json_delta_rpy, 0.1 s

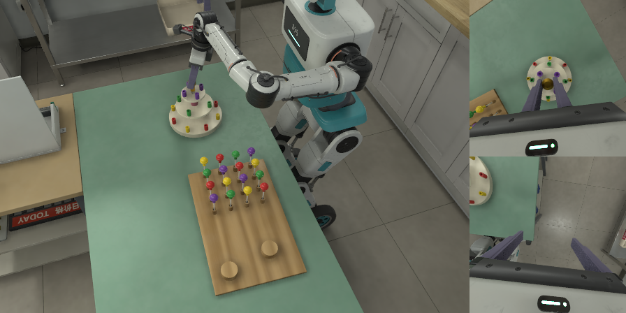R 370 -420 232, 0 0 -100, 0 -100 0, 128. L 512 -42 189, 24 -10 -97, -36 -93 0, 28. Base. Camera 676 1048 1148, -18 -59 -79, -96 29 0

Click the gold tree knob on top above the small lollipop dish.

{"left": {"grip": 0.35}}
